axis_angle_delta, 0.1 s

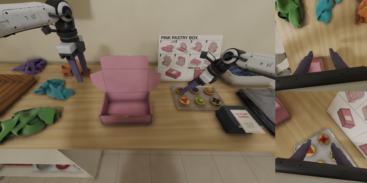R 649 -282 71, 32 34 -88, 73 -68 0, 78. L 611 273 183, 1 4 -100, 100 -1 1, 64. Base. Camera 153 0 505, 73 1 -69, 1 -100 0

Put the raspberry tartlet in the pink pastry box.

right position: 0.6 -0.5 -0.1; rotation: 0.00 0.00 -1.00 2.5
left position: 0.0 0.0 0.0
base: 0.0 0.0 0.0
